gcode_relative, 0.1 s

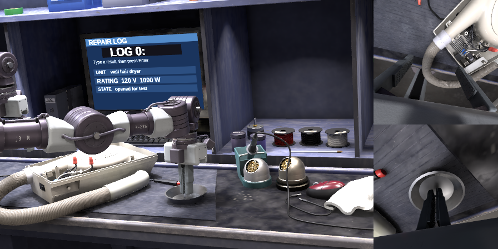R 574 -558 930, -15 0 -99, -27 -96 4, 5. L 508 -80 1077, 0 0 -100, 0 -100 0, 104. Camera -829 -1184 1507, 89 38 -24, 37 -92 -10

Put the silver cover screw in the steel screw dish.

T1 G91 G1 X-0.3 Y0.4 Z0.2 A0.0 B0.0 C0.0 S0.0
